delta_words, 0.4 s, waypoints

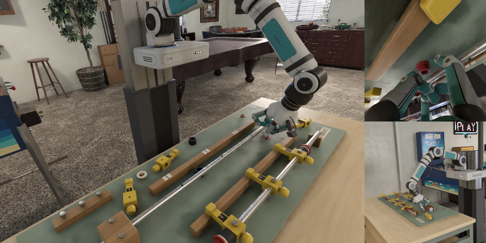R 305 412 655, -23 90 36, -48 -43 76, 39, tips 0 28 100, 27 -9 147, 16 22 108, -16 22 108, -28 -9 146. Base. Camera 452, -3 47 88, 100 6 0

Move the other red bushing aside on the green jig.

R left 3 down 2 away 6 cw 1 close 1t500500501i500500500m500500500r500500500l500500500 B500500500
